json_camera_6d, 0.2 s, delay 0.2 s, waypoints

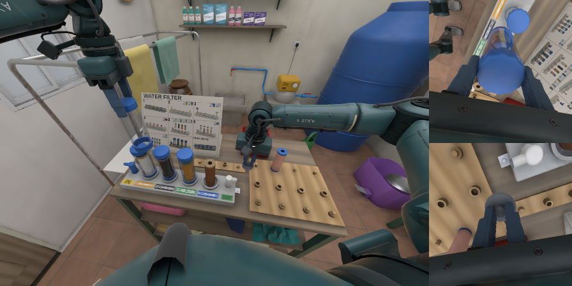R 130 75 546, -1 75 66, -96 -20 21, 14. L -237 -99 383, 0 74 67, -11 -66 74, 57. Base. Head -13 42. Camera 561, 0 -74 -67
{"right": {"position": [0.130, 0.075, 0.546], "rotation": [-0.285, 0.633, -0.720, -0.958, -0.195, 0.208], "gripper": 0.014}, "left": {"position": [-0.237, -0.099, 0.383], "rotation": [-0.994, 0.077, -0.080, -0.111, -0.663, 0.740], "gripper": 0.057}, "base": [0.000, 0.000, 0.000], "head": [-0.224, 0.733]}

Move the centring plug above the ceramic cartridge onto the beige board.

{"right": {"position": [0.190, 0.100, 0.579], "rotation": [-0.284, 0.636, -0.718, -0.959, -0.199, 0.204], "gripper": 0.000}, "left": {"position": [-0.237, -0.099, 0.383], "rotation": [-0.994, 0.074, -0.084, -0.112, -0.664, 0.739], "gripper": 0.047}, "base": [0.000, 0.000, 0.000], "head": [-0.224, 0.733]}
